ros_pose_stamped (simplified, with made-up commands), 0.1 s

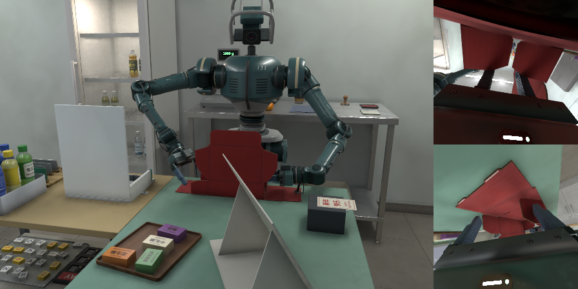R 456 -158 38, 29 64 -71, -91 42 1, 110. L 459 109 67, 3 -100 -9, 100 3 2, 44. Base. Camera 1801 267 559, -94 -23 -26, -24 97 -1
right_pose: {position: {x: 0.4563, y: -0.1576, z: 0.0381}, orientation: {x: -0.495, y: 0.782, z: 0.208, w: 0.317}}
right_gripper: {position: 0.1100}
left_pose: {position: {x: 0.4589, y: 0.1086, z: 0.0674}, orientation: {x: 0.518, y: 0.524, z: -0.466, w: 0.490}}
left_gripper: {position: 0.0436}
base: {forward: 0.0000, left: 0.0000, turn_left: 0.000}

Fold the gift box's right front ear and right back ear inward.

right_pose: {position: {x: 0.4870, y: -0.1475, z: 0.0371}, orientation: {x: -0.477, y: 0.793, z: 0.201, w: 0.321}}
left_pose: {position: {x: 0.4573, y: 0.1072, z: 0.0564}, orientation: {x: 0.521, y: 0.527, z: -0.460, w: 0.489}}
left_gripper: {position: 0.0438}
